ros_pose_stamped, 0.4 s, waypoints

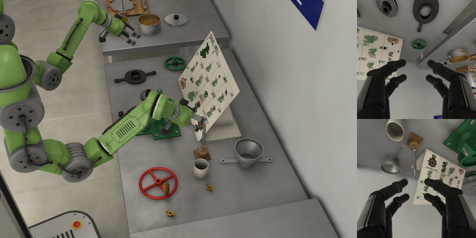R 628 -159 246, 68 18 -71, -26 97 0, 34, tips 18 -25 147, 18 24 147, -18 24 147, -18 -24 147. L 625 396 271, 70 6 -71, -9 100 0, 44, tips 18 30 147, 18 -30 146, -18 -30 146, -18 30 146. Base. Camera 86 -1045 1290, 33 62 -71, 89 -47 1
right_pose: {position: {x: 0.6285, y: -0.1592, z: 0.2461}, orientation: {x: -0.121, y: 0.917, z: 0.049, w: 0.378}}
right_gripper: {position: 0.0336}
right_thumb: {thumb_x: 0.0184, thumb_y: -0.0252, thumb_z: 0.1467}
right_index: {index_x: 0.0184, index_y: 0.0245, index_z: 0.1466}
right_middle: {middle_x: -0.0184, middle_y: 0.0245, middle_z: 0.1466}
right_ring: {ring_x: -0.0184, ring_y: -0.0244, ring_z: 0.1466}
left_pose: {position: {x: 0.6246, y: 0.3961, z: 0.2705}, orientation: {x: -0.041, y: 0.923, z: 0.017, w: 0.382}}
left_gripper: {position: 0.0437}
left_thumb: {thumb_x: 0.0184, thumb_y: 0.0297, thumb_z: 0.1466}
left_index: {index_x: 0.0184, index_y: -0.0299, index_z: 0.1463}
left_middle: {middle_x: -0.0184, middle_y: -0.0299, middle_z: 0.1463}
left_ring: {ring_x: -0.0184, ring_y: 0.0296, ring_z: 0.1464}
base: {forward: 0.0000, left: 0.0000, turn_left: 0.000}

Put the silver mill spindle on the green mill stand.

right_pose: {position: {x: 0.6286, y: -0.1590, z: 0.1459}, orientation: {x: -0.121, y: 0.917, z: 0.049, w: 0.377}}
right_gripper: {position: 0.0340}
right_thumb: {thumb_x: 0.0184, thumb_y: -0.0253, thumb_z: 0.1468}
right_index: {index_x: 0.0184, index_y: 0.0253, index_z: 0.1471}
right_middle: {middle_x: -0.0184, middle_y: 0.0253, middle_z: 0.1471}
right_ring: {ring_x: -0.0184, ring_y: -0.0253, ring_z: 0.1471}
left_pose: {position: {x: 0.6245, y: 0.3963, z: 0.1707}, orientation: {x: -0.041, y: 0.923, z: 0.017, w: 0.382}}
left_gripper: {position: 0.0439}
left_thumb: {thumb_x: 0.0184, thumb_y: 0.0299, thumb_z: 0.1470}
left_index: {index_x: 0.0184, index_y: -0.0301, index_z: 0.1458}
left_middle: {middle_x: -0.0184, middle_y: -0.0301, middle_z: 0.1458}
left_ring: {ring_x: -0.0184, ring_y: 0.0292, ring_z: 0.1468}
base: {forward: 0.0000, left: -0.0001, turn_left: 0.000}
